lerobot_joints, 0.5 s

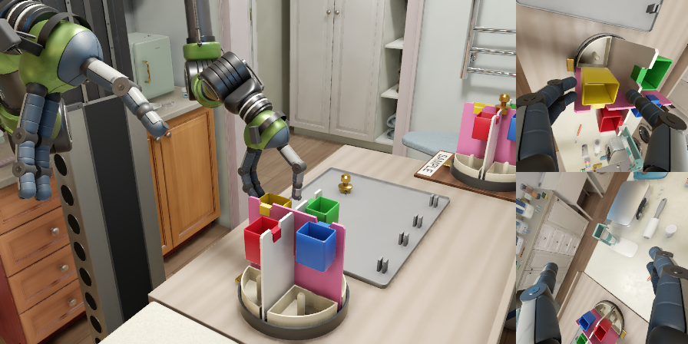R joints 30 18 120 43 -75 119, 631 -432 443, 65 -21 -73, -68 -59 -44, 126, tips 0 -75 146, 12 74 147, -12 74 147. L joints -36 7 104 -33 -67 -134, 544 -33 207, 25 -8 -96, 96 14 24, 71, tips 0 45 145, 12 -43 147, -12 -44 147. Torso joints 826. Base. Camera 1049 -656 629, -60 68 -43, 76 65 -3
{"right_j1.pos": 29.9, "right_j2.pos": 18.3, "right_j3.pos": 120.3, "right_j4.pos": 42.8, "right_j5.pos": -74.9, "right_j6.pos": 118.6, "right_grip.pos": 100, "right_thumb_x.pos": 0.0, "right_thumb_y.pos": -74.9, "right_thumb_z.pos": 145.6, "right_index_x.pos": 11.5, "right_index_y.pos": 73.6, "right_index_z.pos": 146.7, "right_middle_x.pos": -11.5, "right_middle_y.pos": 73.6, "right_middle_z.pos": 146.7, "left_j1.pos": -35.8, "left_j2.pos": 6.8, "left_j3.pos": 104.0, "left_j4.pos": -32.6, "left_j5.pos": -66.7, "left_j6.pos": -133.5, "left_grip.pos": 56, "left_thumb_x.pos": 0.0, "left_thumb_y.pos": 44.6, "left_thumb_z.pos": 145.0, "left_index_x.pos": 11.5, "left_index_y.pos": -43.5, "left_index_z.pos": 146.7, "left_middle_x.pos": -11.5, "left_middle_y.pos": -43.6, "left_middle_z.pos": 146.5, "t1.pos": 825.9, "forward.pos": 0.0, "left.pos": 0.0, "turn_left.pos": 0.0}

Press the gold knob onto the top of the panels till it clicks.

{"right_j1.pos": 29.9, "right_j2.pos": 18.3, "right_j3.pos": 120.3, "right_j4.pos": 42.7, "right_j5.pos": -74.9, "right_j6.pos": 118.6, "right_grip.pos": 100, "right_thumb_x.pos": 0.0, "right_thumb_y.pos": -74.8, "right_thumb_z.pos": 145.6, "right_index_x.pos": 11.5, "right_index_y.pos": 73.6, "right_index_z.pos": 146.8, "right_middle_x.pos": -11.5, "right_middle_y.pos": 73.6, "right_middle_z.pos": 146.8, "left_j1.pos": -31.7, "left_j2.pos": -2.3, "left_j3.pos": 113.1, "left_j4.pos": -48.1, "left_j5.pos": -79.5, "left_j6.pos": -110.4, "left_grip.pos": 57, "left_thumb_x.pos": 0.0, "left_thumb_y.pos": 45.4, "left_thumb_z.pos": 145.0, "left_index_x.pos": 11.5, "left_index_y.pos": -44.2, "left_index_z.pos": 146.6, "left_middle_x.pos": -11.5, "left_middle_y.pos": -43.9, "left_middle_z.pos": 146.5, "t1.pos": 825.9, "forward.pos": 0.0, "left.pos": 0.0, "turn_left.pos": 0.0}
